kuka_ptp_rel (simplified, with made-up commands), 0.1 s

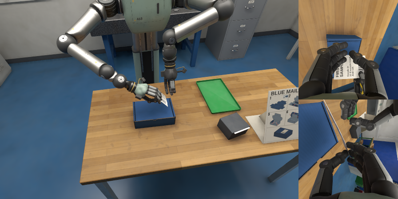R joints 67 49 -91 99 -20 11 61, 584 -31 197, 26 83 -50, 14 48 87, 0, tips 0 -7 144, 23 3 146, 0 6 147, -23 2 145. L joints 96 19 -110 110 -71 -22 -2, 523 58 180, 35 0 -94, 94 -3 35, 3, tips 0 11 145, 23 -10 147, 0 -10 147, -23 -10 147. Torso joints 830. Base. Camera 1211 -162 869, -69 9 -72, 17 98 -4

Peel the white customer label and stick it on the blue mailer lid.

; hold
